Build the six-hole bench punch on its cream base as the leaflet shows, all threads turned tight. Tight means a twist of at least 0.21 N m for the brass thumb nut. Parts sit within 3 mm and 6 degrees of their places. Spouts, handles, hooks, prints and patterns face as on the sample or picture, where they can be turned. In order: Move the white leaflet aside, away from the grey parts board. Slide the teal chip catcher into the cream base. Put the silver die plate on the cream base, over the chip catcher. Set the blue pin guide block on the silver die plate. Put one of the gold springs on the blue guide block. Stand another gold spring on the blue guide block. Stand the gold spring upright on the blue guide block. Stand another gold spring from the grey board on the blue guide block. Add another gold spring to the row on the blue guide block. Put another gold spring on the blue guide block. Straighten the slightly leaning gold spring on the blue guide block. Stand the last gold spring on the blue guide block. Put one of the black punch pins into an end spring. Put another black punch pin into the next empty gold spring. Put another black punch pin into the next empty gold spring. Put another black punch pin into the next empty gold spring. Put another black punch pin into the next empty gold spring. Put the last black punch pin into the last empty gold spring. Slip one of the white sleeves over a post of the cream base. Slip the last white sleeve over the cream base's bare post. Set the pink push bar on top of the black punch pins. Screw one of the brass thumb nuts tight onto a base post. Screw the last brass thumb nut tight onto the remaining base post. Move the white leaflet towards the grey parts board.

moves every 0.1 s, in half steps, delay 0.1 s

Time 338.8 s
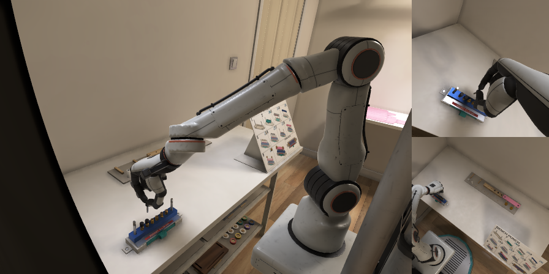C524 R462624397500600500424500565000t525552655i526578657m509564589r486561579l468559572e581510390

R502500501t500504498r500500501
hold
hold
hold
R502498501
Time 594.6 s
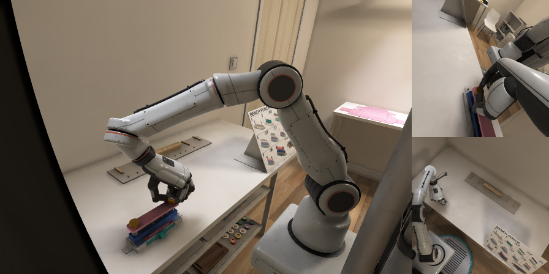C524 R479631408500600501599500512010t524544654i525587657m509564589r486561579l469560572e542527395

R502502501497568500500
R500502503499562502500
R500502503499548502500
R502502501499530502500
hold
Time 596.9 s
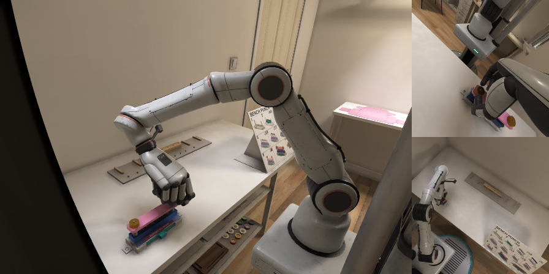C524 R479631408500600500590500456018t524539655i524595657m509561605r486557591l469557582e541528402

R504498498500426500500
R506498499502412501500l500499501
R504498501502406501500
R504498501503402500500
R503498500503404500500
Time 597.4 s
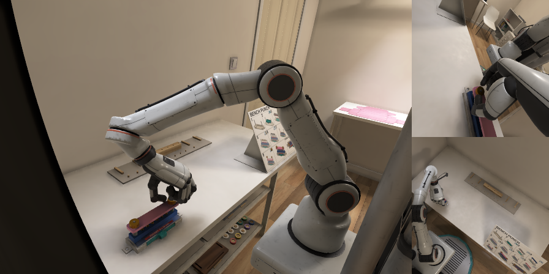C524 R479631408499600499597501525018t524539655i524595657m509561605r486557594l469556585e544526394

R503498500503404500500
R504498501503402500500
R503496502502404501500
R503496502502406501500
R503498502500406503500
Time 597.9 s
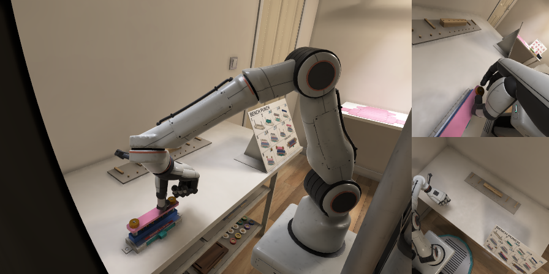C524 R479631409500600499539501592018t524539655i524595657m509561605r486557594l469555585e561516388

R502498501500406503500
R503496500500404503500
R503496500500410503500
R504498501500418503500
R502498501500434503500
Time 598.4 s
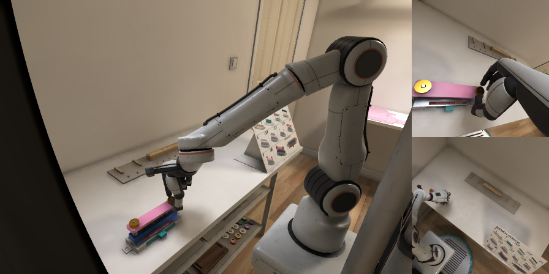C524 R479631409501600500453501588018t524539655i524595657m509561605r486557594l469555585e585510391

R502498501499450504500
R502498501499470504500
R502498501499488502500
hold
hold
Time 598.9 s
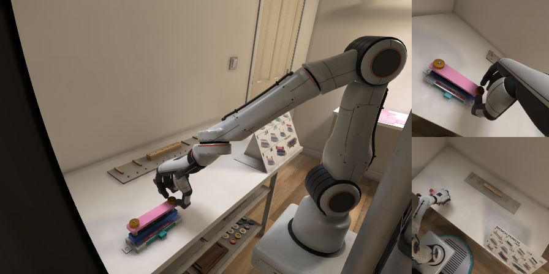C524 R479631409500600500423500564018t524539655i524595657m509561605r486557594l469555585e594509392

R503498502
Rt500505500i500495500
hold
Ri501495500
Rt500502500i501495500
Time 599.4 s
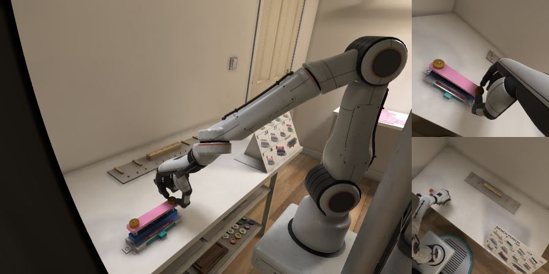C524 R479631409500600500423500564013t524542655i524591657m509561605r486557594l469555585e594509392

Ri501495500
Rt500499499i500498499
Rt501503498i501495497m500501497r500500497l501500498
Rt501508496i501491495m500499495r500500496l501501496
R503500500500508500500t501509496i502490495m500500495r500500496
R503498500500522500500t501510497i502488496m500500495r500500496l501501496
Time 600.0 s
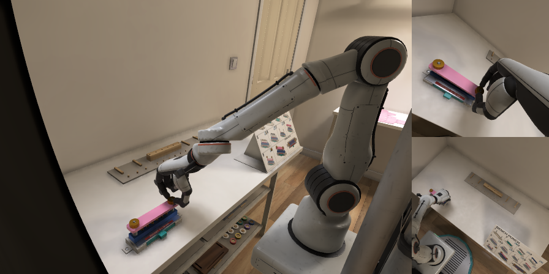C524 R479631410500600500423500564009t525545654i525587656m509561602r486557591l470556582e594509392

R503498500500538500500m500500495r500500496l501501497
R503500500500556500500m500500496r500500496l501501497
R504500498500566500500m500500496r500501496l500501497
R502500497500570500500m500500496r499501496l500500497
R501502498501572498500m500500496r499501496l500501497
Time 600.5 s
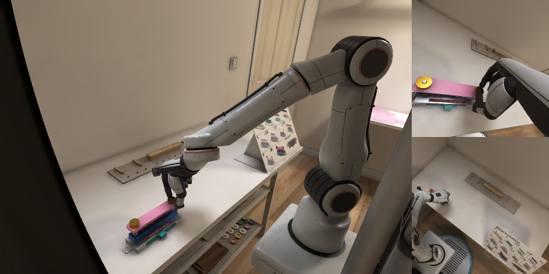C524 R480631409499600499454500589008t524545654i525586657m509561595r486557586l470558577e586510391

R501502498500574497500m500501496r499501496l500501497
R501502498500574497500
R501502498500574497500t502510496m500502498r500502498l500501498
R501502498500572497500
R501502498498574499500
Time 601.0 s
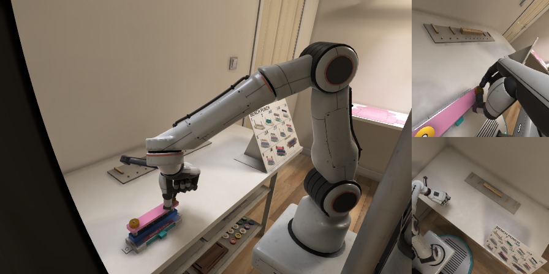C524 R480631409499600500527500596009t524544655i525586657m509563590r486559580l469559573e567514388

R500502500500574500500r499502499
R500502500498572499500
R500502500498574499500
R500502500498576499500
R499502502498574499500
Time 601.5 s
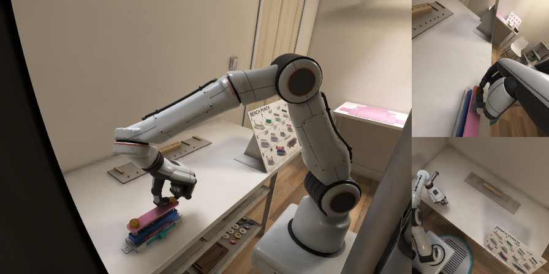C524 R480631408499600500583501556009t524544654i525586657m509564589r485561579l469560572e550522390

R499502502498574499500
R499502502498574499500
R500502503497574500500
R500500503499572502500
R500500503499570502500
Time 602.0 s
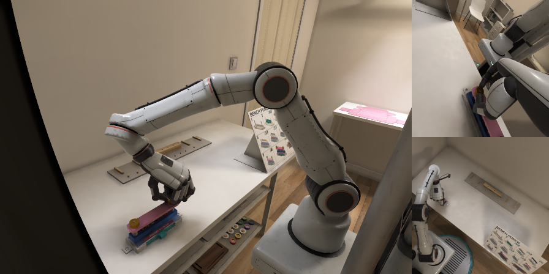C524 R479631408500600500600500491009t522544654i525586657m509564589r485561579l469560572e541528396

R500500503497562500500
R500500503497548500500
R502502501499532502500t505510496i501490495
hold
hold
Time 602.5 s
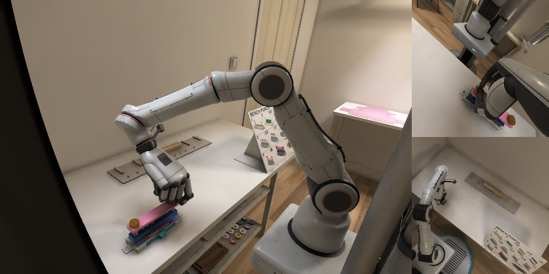C524 R479631408500600501586500450009t521544654i525586657m509564589r485561579l469560572e542528402

hold
Rt503505498i501495498
Rt499500500i500499500
Rt500499500i500501500
R500500503t500498500i500502500
Rt501497500i500503500
R502500501t500497500i499503500
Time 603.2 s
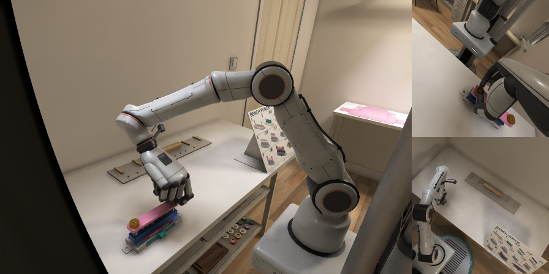C524 R479631408500600500586500449011t521543654i525588657m509564589r485561579l469560572e542528403

Rt501496501i499507500m500499506r500498505l501497503
Rt502497501m500498510l500498504
Rm500497511r500497510l501497508
Rt502500500i500500499m500500508r500500506l500500505
Ri500499500m499501506r500500505l501500503
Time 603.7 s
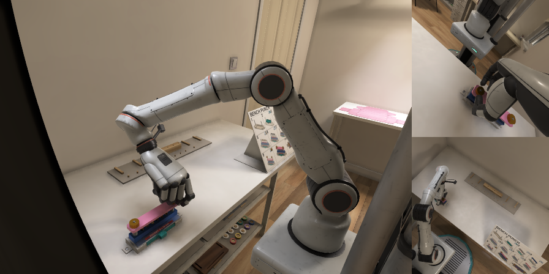C524 R479631408500600500586500449019t523538655i524595657m509561599r485558585l469557577e542528403

Ri500499500r500500503l501500502
R503498500500494500500r500500503l501500502
R503498500500482500500m500500501l500500502
R503498500500466500500r500499502l500500502
R503498500500452500500
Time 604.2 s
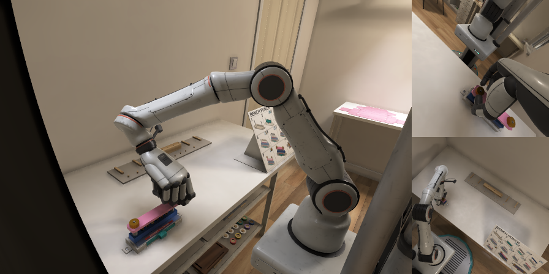C524 R479631408500600500591500457018t524539655i524595657m509562605r486559592l469557582e542528402

R503498500500438500500m500500501
R504498501502428501500l501499501
R504498501503426500500r500500501
R503498500503432500500l501499501
R503498500503444500500
